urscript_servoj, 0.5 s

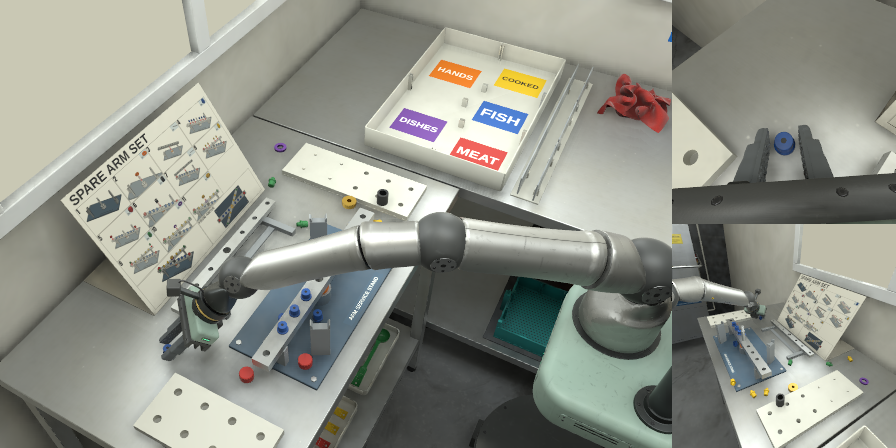R joints -31 71 -7 43 39 27 -43, 782 450 20, 50 50 -71, 71 -71 0, 28. Torso joints 482. Camera 181 891 1089, 32 -60 -73, -88 -48 0
servoj([-0.5364, 1.2464, -0.1239, 0.7451, 0.6821, 0.4650, -0.7503])
rq_move(190)
set_torso([0.482])

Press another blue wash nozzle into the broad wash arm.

servoj([-0.5330, 1.2410, -0.1121, 0.7593, 0.6867, 0.4478, -0.7666])
rq_move(255)
